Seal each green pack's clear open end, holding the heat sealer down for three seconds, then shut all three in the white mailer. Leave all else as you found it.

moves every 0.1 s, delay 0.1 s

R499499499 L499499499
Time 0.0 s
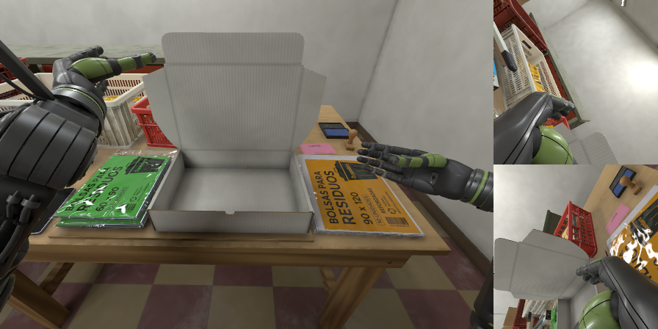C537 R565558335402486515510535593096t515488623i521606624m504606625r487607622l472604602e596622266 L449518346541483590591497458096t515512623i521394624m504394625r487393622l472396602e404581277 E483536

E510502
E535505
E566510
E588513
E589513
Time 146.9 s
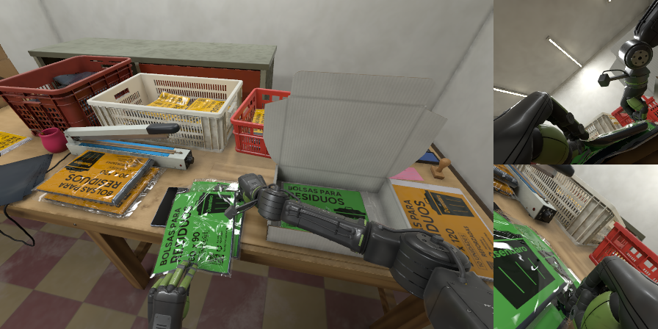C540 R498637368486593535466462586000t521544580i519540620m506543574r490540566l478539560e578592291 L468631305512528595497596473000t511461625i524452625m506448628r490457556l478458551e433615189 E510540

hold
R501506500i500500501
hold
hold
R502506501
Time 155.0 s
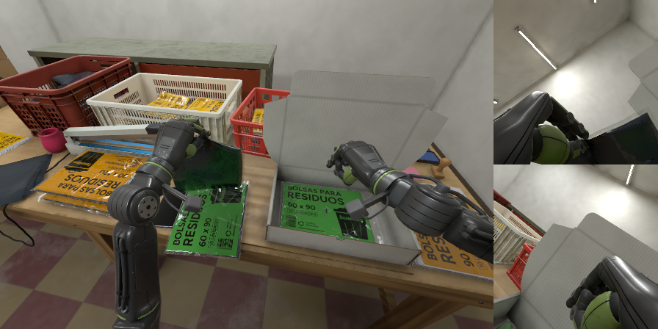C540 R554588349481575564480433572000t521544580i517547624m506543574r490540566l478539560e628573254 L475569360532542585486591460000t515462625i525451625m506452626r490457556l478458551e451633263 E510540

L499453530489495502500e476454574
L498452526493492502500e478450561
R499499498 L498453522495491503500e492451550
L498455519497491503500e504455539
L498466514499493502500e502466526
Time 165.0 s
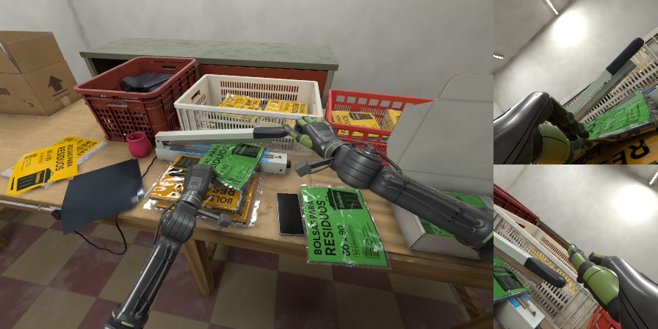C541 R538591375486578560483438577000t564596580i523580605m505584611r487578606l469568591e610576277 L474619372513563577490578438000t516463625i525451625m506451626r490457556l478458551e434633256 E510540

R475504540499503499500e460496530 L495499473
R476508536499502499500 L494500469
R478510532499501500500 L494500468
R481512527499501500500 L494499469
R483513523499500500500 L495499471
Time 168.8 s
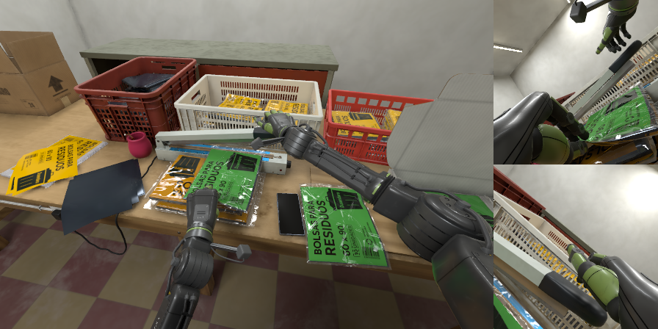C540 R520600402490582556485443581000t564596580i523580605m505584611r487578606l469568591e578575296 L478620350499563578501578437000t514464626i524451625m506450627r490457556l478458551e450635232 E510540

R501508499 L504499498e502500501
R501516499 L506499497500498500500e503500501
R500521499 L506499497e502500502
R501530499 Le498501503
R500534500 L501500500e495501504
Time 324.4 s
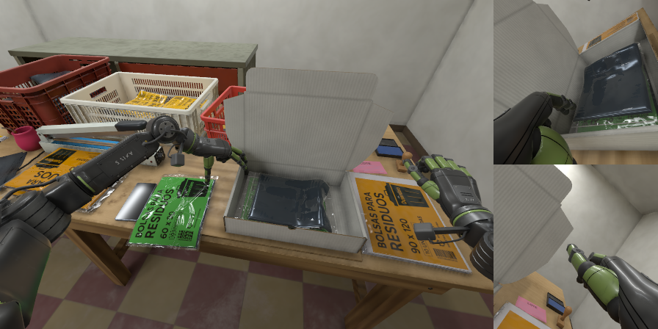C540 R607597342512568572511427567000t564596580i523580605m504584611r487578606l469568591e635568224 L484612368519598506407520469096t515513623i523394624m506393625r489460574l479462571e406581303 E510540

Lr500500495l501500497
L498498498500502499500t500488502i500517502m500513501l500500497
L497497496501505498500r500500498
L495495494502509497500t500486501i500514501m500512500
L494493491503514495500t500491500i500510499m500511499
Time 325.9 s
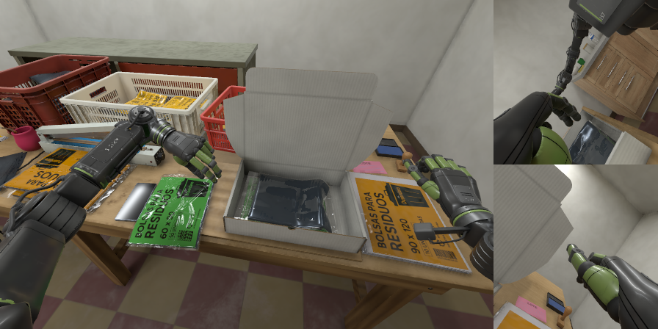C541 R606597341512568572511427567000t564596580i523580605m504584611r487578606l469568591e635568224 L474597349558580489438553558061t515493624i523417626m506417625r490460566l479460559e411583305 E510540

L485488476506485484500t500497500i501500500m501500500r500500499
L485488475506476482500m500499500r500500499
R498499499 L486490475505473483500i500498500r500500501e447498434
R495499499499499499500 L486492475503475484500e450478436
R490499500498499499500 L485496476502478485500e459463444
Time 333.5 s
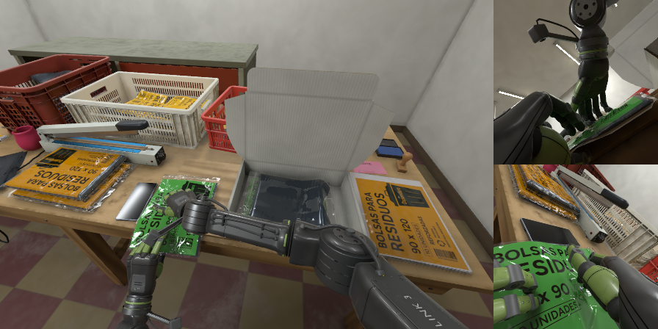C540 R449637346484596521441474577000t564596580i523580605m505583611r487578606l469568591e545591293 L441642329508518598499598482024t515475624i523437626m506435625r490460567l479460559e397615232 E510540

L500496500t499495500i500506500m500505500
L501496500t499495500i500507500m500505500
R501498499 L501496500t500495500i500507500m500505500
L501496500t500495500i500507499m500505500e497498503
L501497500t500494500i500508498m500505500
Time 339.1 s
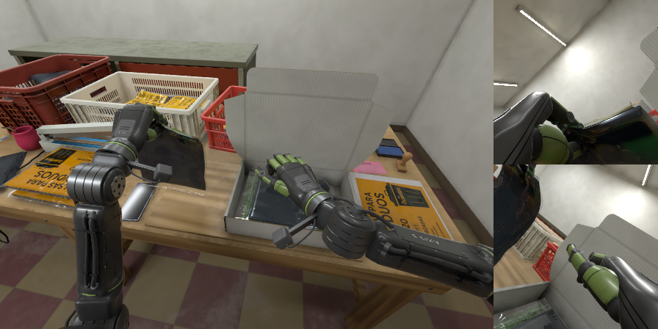C540 R522597342477578558471437572000t564596580i523580605m505584611r487579606l469568591e613583271 L450565367508552585495586449000t515462625i524452625m506450625r490457556l478458551e433626276 E510540

R550481509503504501500e526482471 L540466519496504501500e516468546
R548482509503504501500e522483471 L538468517497503500500e509467539
R543484508502504501500e519484474 L533472516497503500500
R532487505502503501500 L524479511
R521491503 L515485506499502500500e504485513
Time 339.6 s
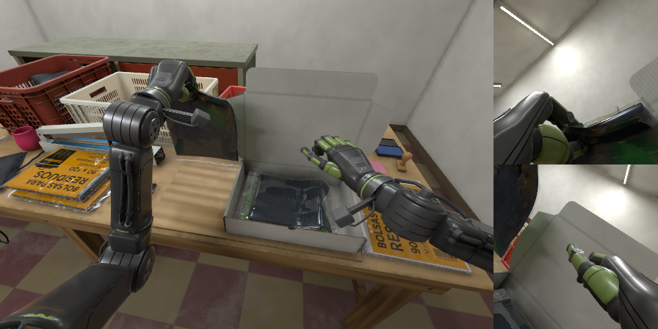C541 R548588347480575563478434572000t564596580i523580605m505584611r487579606l469568591e626574256 L470549377512558580492581442000t516462625i524451625m506451625r490457556l478458551e441609299 E510540

R510495501 L506492502e497491507
Le497497502
L499499499
hold
hold
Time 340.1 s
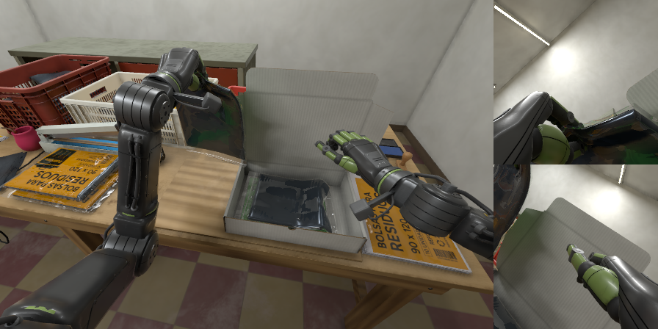C541 R554586348481574564479433571000t564596580i523580605m505584611r487579606l469568591e629572252 L474546379513559580491581442000t516462625i524451625m506450625r490457556l478458551e442605303 E510540

hold
R498499499 L499499498
L498499498
R498499498
hold
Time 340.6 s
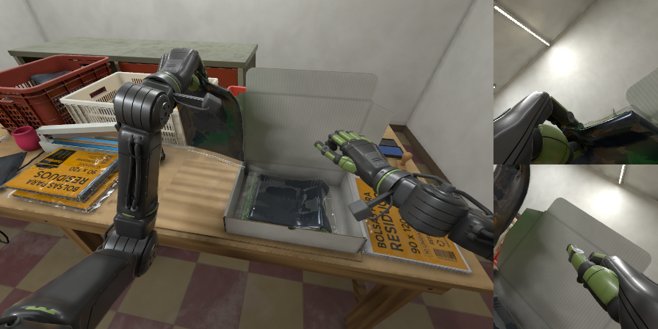C541 R553586348481574564479433571000t564596580i523580605m505584611r487579606l469568591e628572252 L474546379513559580491581442000t515462625i524451625m506450625r490457556l478458551e442605303 E510540

hold
hold
hold
B500505500
B499513500
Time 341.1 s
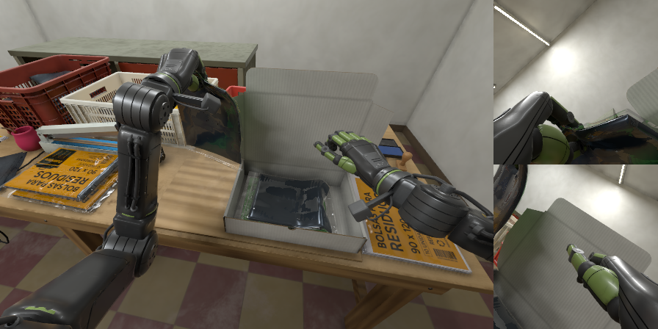C541 R553586348481574564479433571000t564596580i523580605m505584611r487579606l469568591e628572252 L474546379513559580491581442000t514462625i524452625m506449626r490457556l478458551e442605303 E510540

B498521500
B498529500
B497537500
B497543500
B496549500
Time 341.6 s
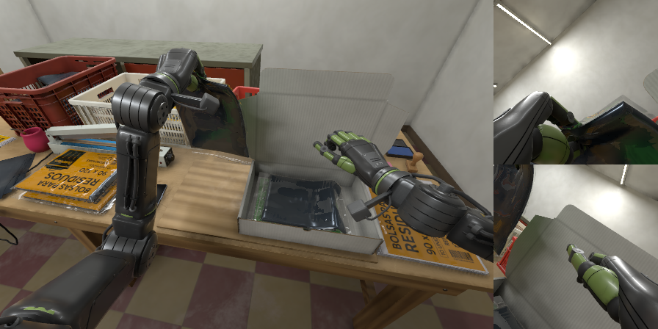C541 R552586348480574564479433571000t564596580i523580605m505584611r487579606l469568591e627572253 L473546379513559580491581442000t515461625i524452625m506449626r490457556l478458551e441605303 E510540

B496555500
B496559500
B496563501
B495565501
B495567500
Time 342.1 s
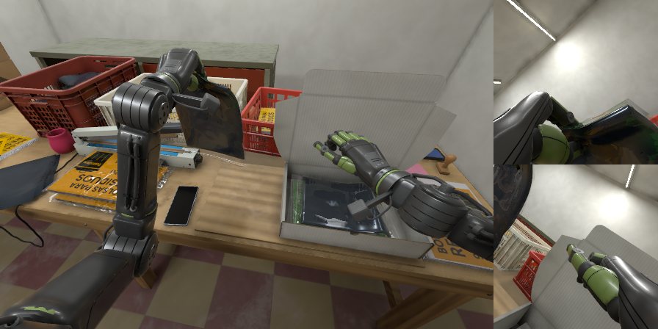C541 R553586348481574564479433571000t564596580i523580605m505584611r487579606l469568591e628572253 L473546379513559580491581442000t515461625i524451625m506449626r490457556l478458551e441605303 E510540

B495569500
B495568500
B495567500
B495565500
B495562500
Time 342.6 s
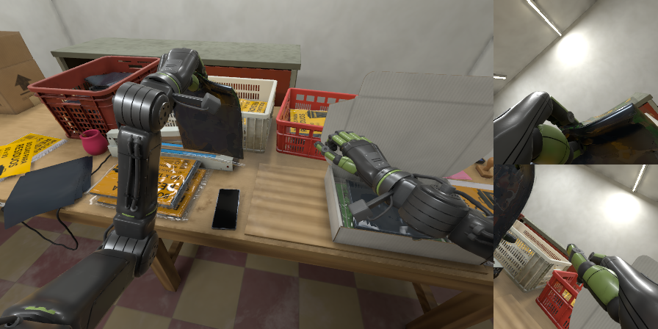C541 R553586348481574564479433571000t564596580i523580605m505584611r487579606l469568591e629572252 L474546379513559580491581442000t515461625i524451625m506450625r490457556l478458551e442605303 E510540

B496558500
B496553500
B496548500
B497542500
B498535500
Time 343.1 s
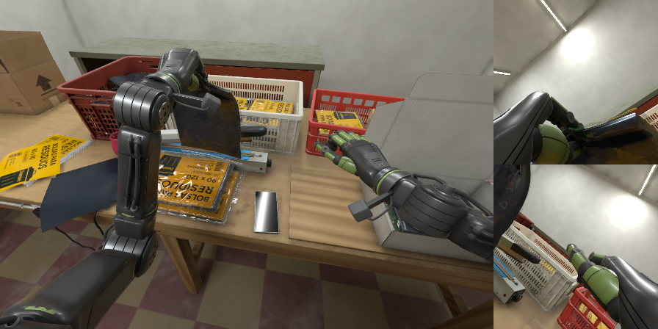C541 R554586348481574564479433571000t564596580i523580605m505584611r487579606l469568591e629572252 L474546379513559580491581442000t514461624i524452625m506450625r490457556l478458551e443605302 E510540

R502499499 B498528500
B498520500
B499512500
hold
hold
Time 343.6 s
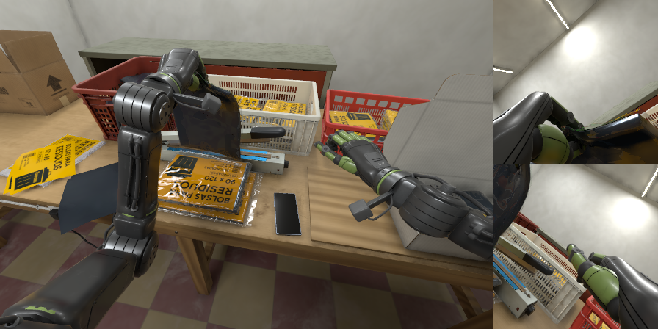C541 R554586348481574564479433571000t564596580i523580605m505584611r487579606l469568591e629572252 L474546379513559580491581442000t514460624i524452625m506450625r490457556l478458551e443605303 E510540

hold
hold
hold
hold
hold
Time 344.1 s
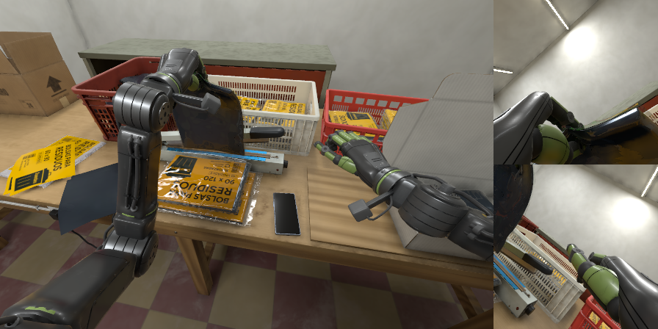C541 R553586348481574564479433571000t564596580i523580605m505584611r487579606l469568591e628572252 L474546379513559580491581442000t514460624i524451625m506450625r490457556l478458551e442605303 E510540

hold
hold
hold
hold
hold
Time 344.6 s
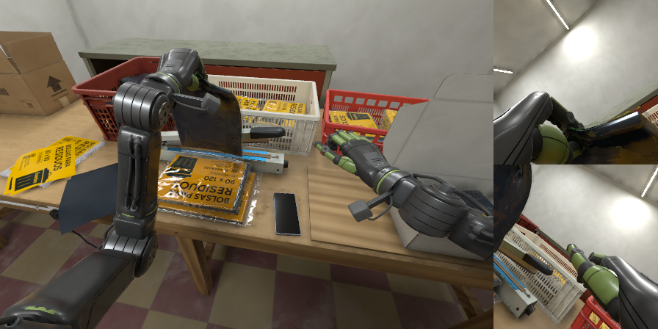C541 R553586348481574564479433571000t564596580i523580605m505584611r487579606l469568591e628572252 L474546379513559580491581442000t513460624i524452625m506450625r490457556l478458551e442605303 E510540

hold
L501501506
L502505516
L504509528
L505513538499500500500
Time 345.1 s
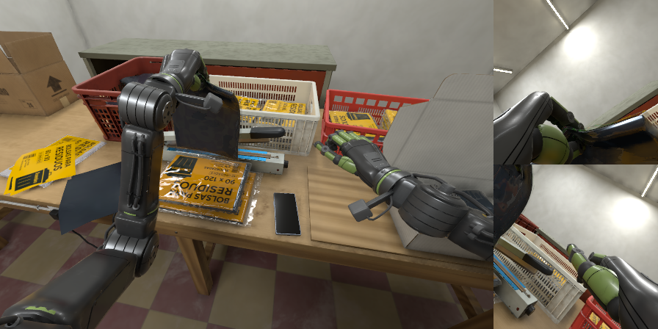C540 R553586348481574564479433571000t564596580i523580605m505584611r487579606l469568591e628572252 L474548383513559579491581441000t513461624i524451625m506450625r490457556l478458551e442605303 E510540

L505518541e499494505
L505520536500500500500e493494504
L502524522500500501500e493501498
L499526507500500500500e496510492
L497528490e495519484
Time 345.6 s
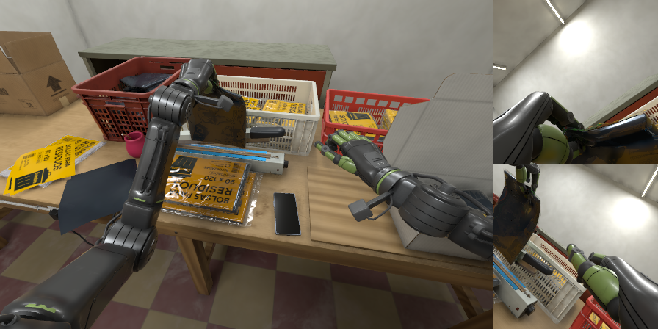C541 R553586348481574564479433571000t564596580i523580605m505584611r487579606l469568591e628572252 L477559401513561578490579440000t513461624i524451625m506450625r490457556l478458551e442603304 E510540

L495527477500499500500
L493527468
L493529464
L493532464
L493534466
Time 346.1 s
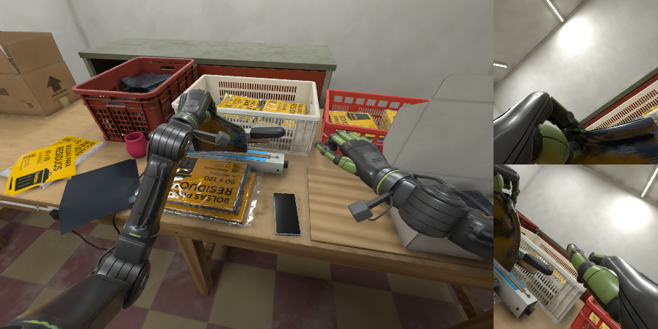C541 R553586348481574564479433571000t564596580i523580605m505584611r487579606l469568591e628572252 L475574390512561578490579440000t514461624i524451625m506450625r490457556l478458551e437617291 E510540

L494537469
L494540471
L495542474
L495543477
L496542481
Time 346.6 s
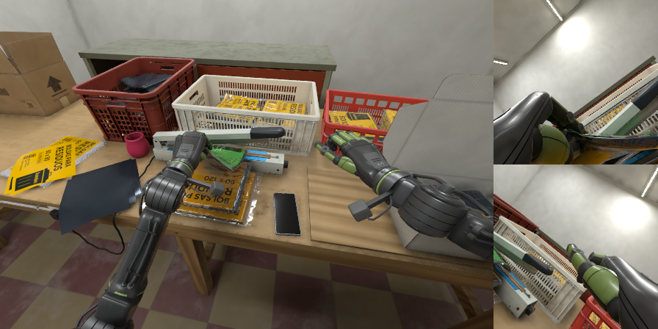C540 R553586348481574564479433571000t564596580i523580605m505584611r487579606l469568591e628572253 L472595373513561578490579440000t514461624i524452625m506450625r490457556l478458551e433630267 E510540

R499499500 L497540487
R497500504 L499536497
R493500510499501500500 L501529507e501502495
R486502522499502499500 L503520519499500500500e497498513
R478504533498502499500 L504512528e501495524
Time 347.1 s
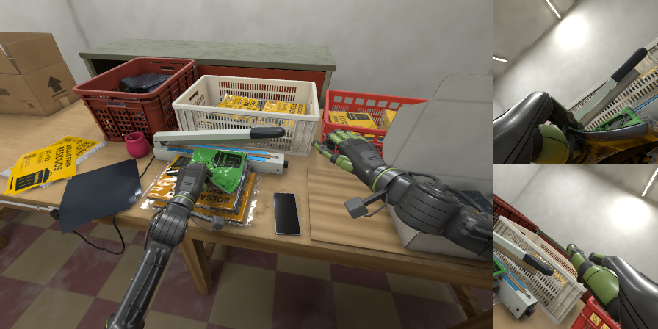C540 R552586351481574564479433572000t564596580i523580605m505584611r487579606l469568591e627572256 L471615369513561578490579440000t514461624i524452625m506450625r490457556l478458551e434634253 E510540

R474505541498503499500 L505506529499500500500
R472504544498503499500 L504502524499500500500
R471504544498503500500 L502499512499500500500
R471504543498503500500e460499539 L500499498
R471505543498504499500 L497499484
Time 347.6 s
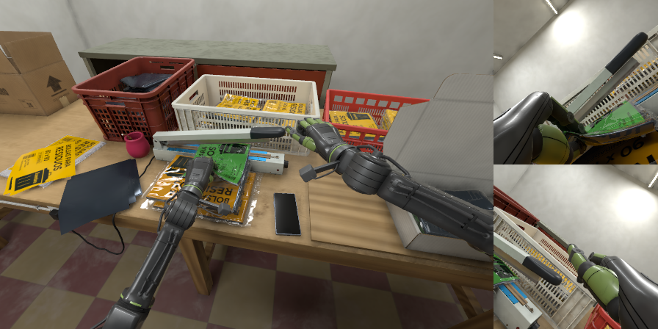C541 R539590372485578561482437575000t564596580i523580605m505584611r487579606l469568591e611575276 L473620381513563577490578438000t514461624i524452625m506450625r490457556l478458551e436631263 E510540

R472505542498503499500 L495499475
R473509538498502499500 L494499469
R476511533498502499500 L494499467
R479513529 L494500467
R483513524499500500500 L495499470
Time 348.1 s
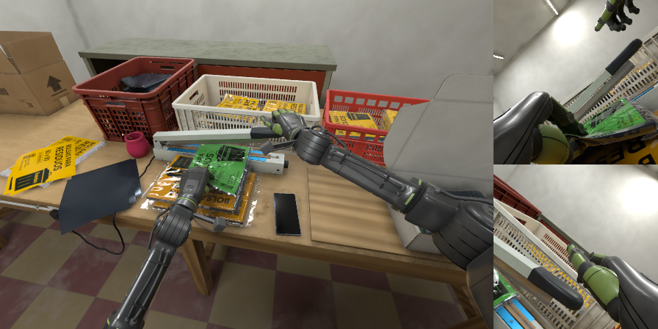C541 R524595394489581558484441579000t564596580i523580605m505584611r487579606l469568591e588574292 L471620368513563577490578438000t514461624i524452625m506450625r490457556l478458551e433633251 E510540

R488511517499500500500 L497499477
R493506511 L498499485
R497503504 L499499492
hold
hold
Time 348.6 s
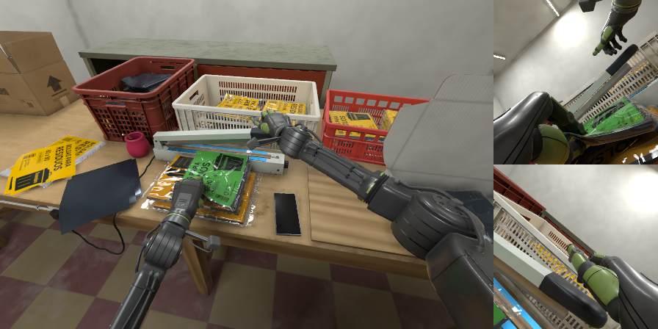C541 R517600403490582557484443580000t564596580i523580605m505584611r487579606l469568591e576575297 L470620358513563577490578438000t514461624i524452625m506450625r490457556l478458551e432634241 E510540

hold
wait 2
R502499500 L502499499
hold
R502498499
hold
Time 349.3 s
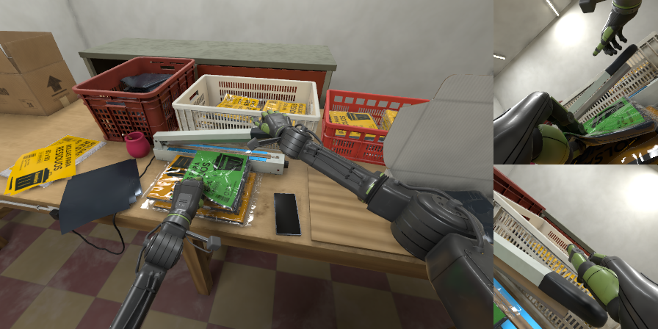C541 R518600403490582557485442580000t564596580i523580605m505584611r487579606l469568591e576575297 L470620358513563577490578438000t513461624i524452625m506450625r490457556l478458551e432634241 E510540

hold
hold
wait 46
R501503499e500498501 L501498501
R501508499 L501498503
R501515499499500500500 L501499504
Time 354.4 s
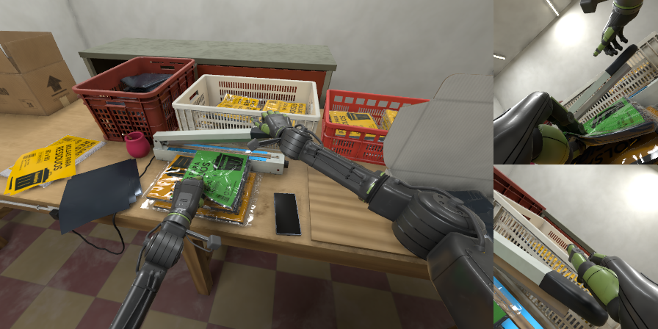C541 R518601403490582557485442580000t564596580i523580605m505584611r487579606l469568591e576574297 L470620359513563577490578438000t513461624i524452625m506450625r490457556l478458551e432634241 E510540

R500521498 L501499504
R501530498r500499501 L501499502
R500534499 L501499501
R499534499m500498500r500497501
R498532499
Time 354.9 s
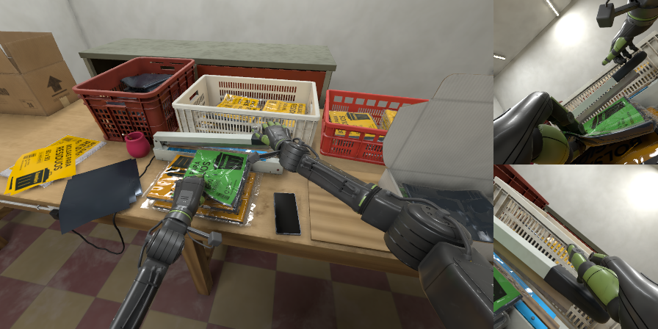C540 R518612403490581557484442580000t564596580i523580605m505586610r487580605l469568591e574580296 L470620361513563577490578438000t513461624i524452625m506449625r490457556l478458551e432634244 E510540

R499528499
R499524499m500497501
R498520499m500497502
R498517499r501498502
Rm500496503
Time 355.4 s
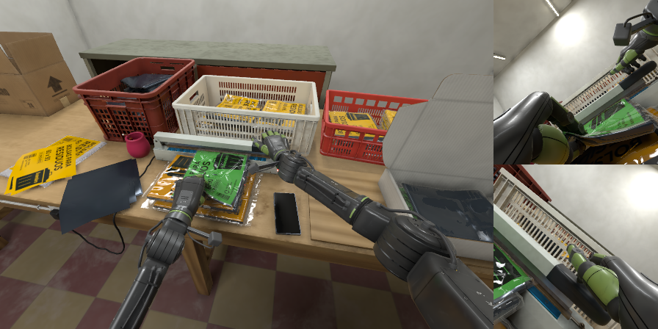C540 R519620404490581558485441579000t564596580i523580605m504586610r486579605l469568591e571586295 L470620361513563577490578438000t513461624i524452625m506450625r490457556l478458551e432634245 E510540

Rr501497502
Rm501495503
Rm501494502
Rr501496501
Rm501494502
Rm501493502 L500501502
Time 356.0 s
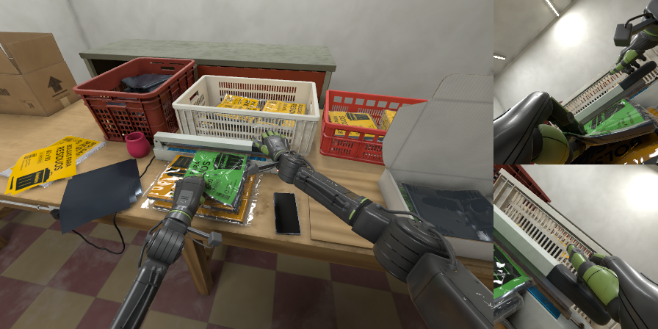C540 R519619404490580559485440579000t564596580i523580605m504586610r487579606l469568591e571587295 L470620361513563577490578438000t513461624i524452625m506450625r490457556l478458551e432634245 E510540

L500502504
Rr500496501
Rm501493503
Rr500496500
Rm501493503
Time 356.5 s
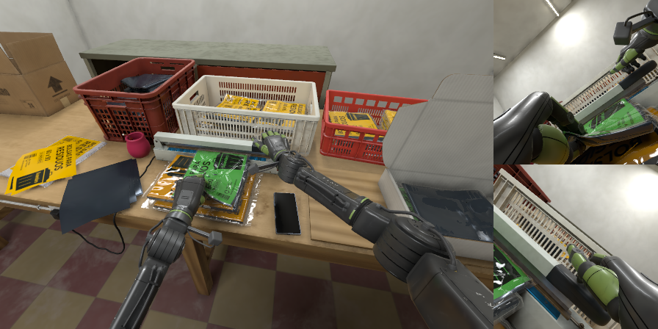C540 R519619404490580559485440579000t564596580i523580605m505585611r487579606l469568591e571587295 L470620362513563577490578438000t513461624i524452625m506450625r490457556l478458551e432634245 E510540

Rm501492502
hold
hold
hold
hold
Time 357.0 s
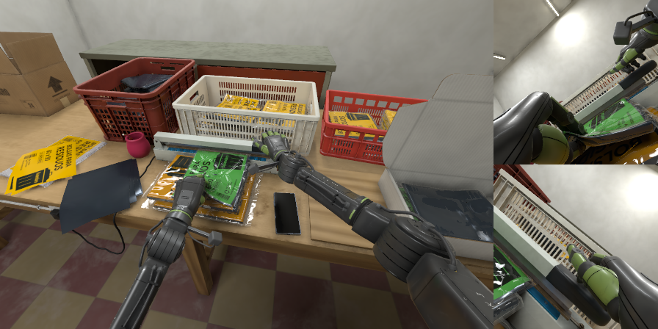C540 R519619404490580559485440579000t564596580i523580605m505585611r487578606l469568591e571587295 L470620361513563577490578438000t513461624i524452625m506450625r490457556l478458551e432634245 E510540

hold
Rm501492502
hold
Rm501491502r500496499
hold
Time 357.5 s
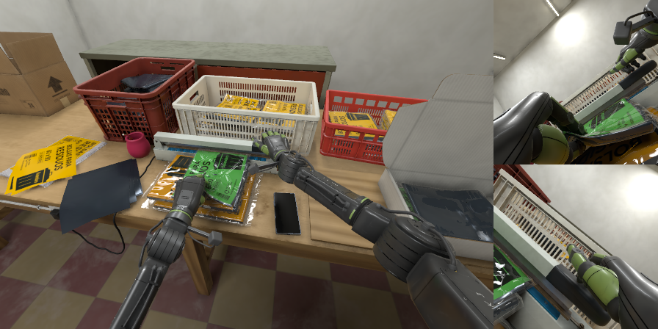C540 R519619404490580559485440579000t564596580i523580605m505585611r487578606l469568591e571587295 L470620361513563577490578438000t513461624i524452625m506450625r490457556l478458551e432634245 E510540

hold
Rm502491502
Rr500498500
hold
hold
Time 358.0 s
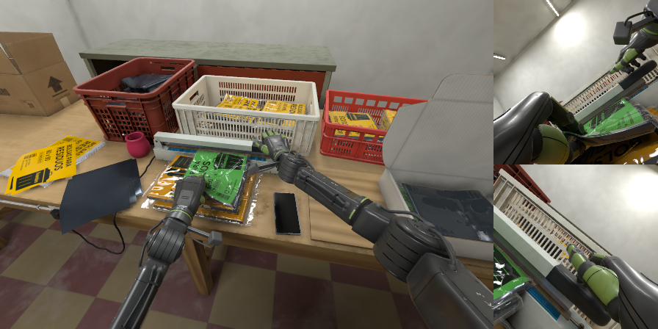C540 R519619404490580559485440579000t564596580i523580605m506585611r487577605l469568591e571587295 L470620361513563577490578438000t513461624i524452625m506450625r490457556l478458551e432634245 E510540

Rm500490502r500499501
hold
Rr500500501
hold
hold
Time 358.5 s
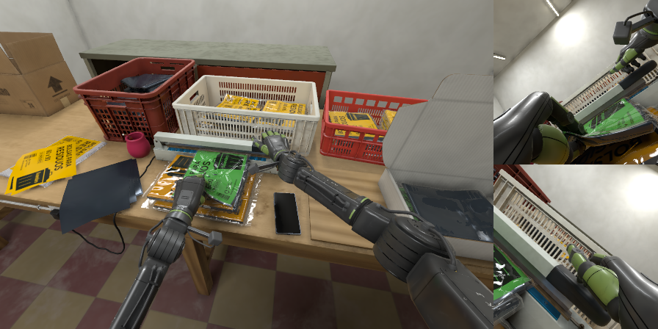C540 R519619404490580559485440579000t564596580i523580605m505585611r487577605l469568591e571587295 L470620361513563577490578438000t513461624i524452625m506450625r490457556l478458551e432634245 E510540

hold
Rr500501501
Rm500489502
hold
Rm500489501r500501501
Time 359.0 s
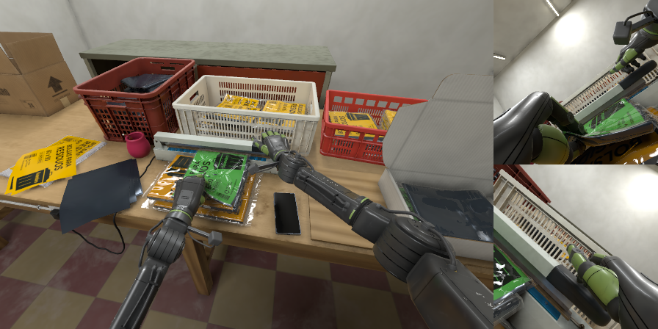C540 R519619404490580559485440579000t564596580i523580605m505585611r487578606l469568591e571587295 L470620362513563577490578438000t513461624i524452625m506450625r490457556l478458551e432634245 E510540

hold
hold
hold
Rm501488501
R499515499
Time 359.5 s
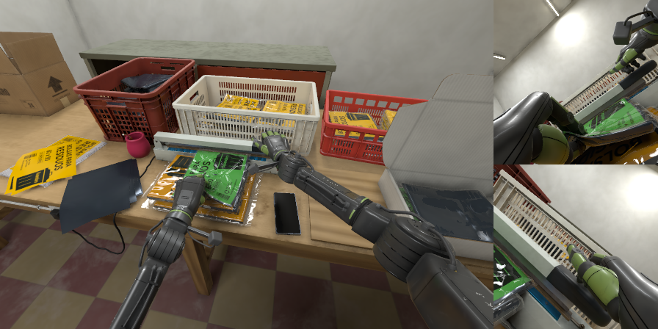C540 R518619404490580559485440579000t564596580i523580605m505585611r486578606l469568591e571587295 L470620361513563577490578438000t513461624i524452625m506450625r490457556l478458551e432634245 E510540

R499513499r501501500
R499505499
R499494499e504488504
R499480499r500499500e508481504
R499468498e509477506
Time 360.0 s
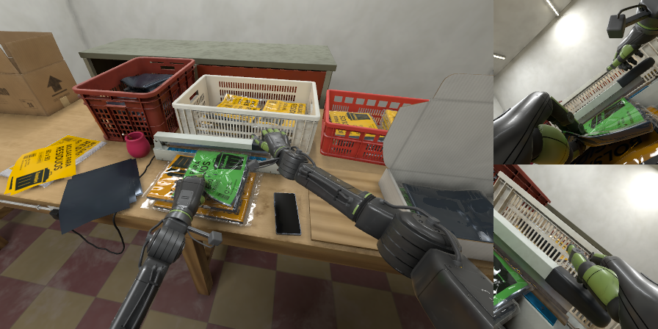C540 R518615404490581558485441580000t564596580i523580605m505583612r487579606l469568591e573584295 L470620361513563577490578438000t513461624i524452625m506449625r490457556l478458551e432634244 E510540

R502463494498500501500m500492499e514476504 L500499499
R507463489499500501500
R515469482500500500500m499493498
R521474475501500501500m499501499
R520479474502500501500m499507499
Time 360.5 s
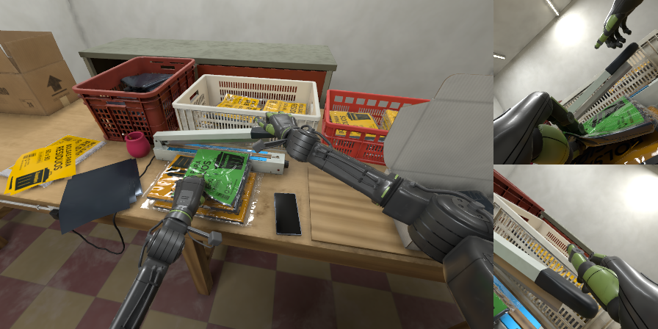C541 R522597398489581558484441580000t564596580i523580605m505575611r487578606l469568591e582574295 L470621361513563577490578438000t513461624i524452625m506449625r490457556l478458551e432634244 E510540

R515486479m500508500
R508492487
R503497494500500500500m500503500
R500499499
hold
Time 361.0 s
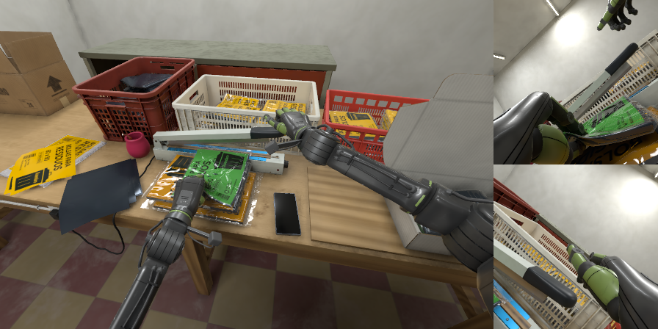C540 R528592391489580559485440579000t564596580i523580605m505584611r487578606l469568591e593574290 L470620361513563577490578438000t513461624i524452625m506450625r490457556l478458551e432634244 E510540

hold
hold
hold
hold
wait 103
L501498502
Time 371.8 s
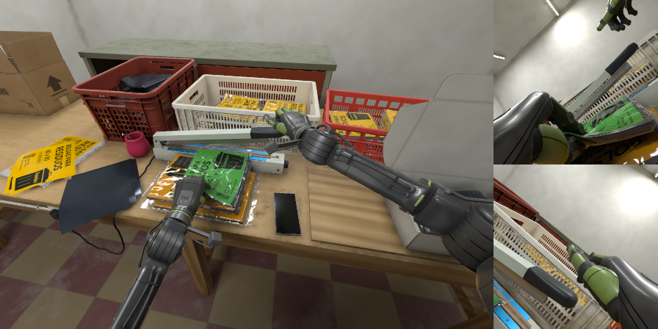C541 R527592391489580559485440579000t564596580i523580605m505584611r487578606l469568591e593574290 L470620361513563577490578438000t513461624i524452625m506450625r490457556l478458551e432634244 E510540

L501498506
L502498511
L503498515
L504498518
L504498519
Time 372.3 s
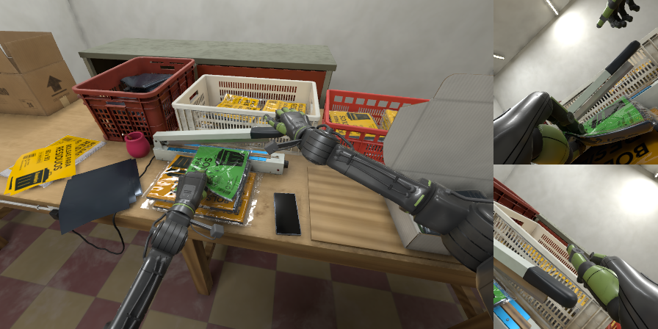C540 R527592391489580559485440579000t564596580i523580605m505584611r487578606l469568591e593574290 L471620367513563577490578438000t513461624i524452625m506449625r490457556l478458551e433634248 E510540

L504497518
L503497516
L502498512
L501499507
L501498503
